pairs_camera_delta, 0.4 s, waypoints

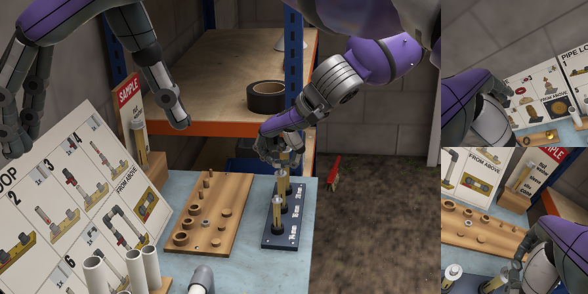R 115 39 987, 5 88 47, -83 -23 51, 7, tips 18 31 106, 18 61 108, 7 45 63, -10 42 56. L -91 -19 378, 7 89 45, 99 -10 3, 96, tips 15 12 123, 21 -106 124, 4 -106 125, -13 -107 122. Base. Camera 597, -7 -89 -45

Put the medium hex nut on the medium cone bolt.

R: position x=+5 y=+2 z=-3 rotation rx=-0.9 ry=-1.4 rz=-1.0 grip=-7 thumb thumb_x=+0 thumb_y=+4 thumb_z=-2 index index_x=+1 index_y=-6 index_z=-3 middle middle_x=+0 middle_y=+0 middle_z=+0 ring ring_x=+0 ring_y=+0 ring_z=+1 | L: position x=+0 y=+0 z=+0
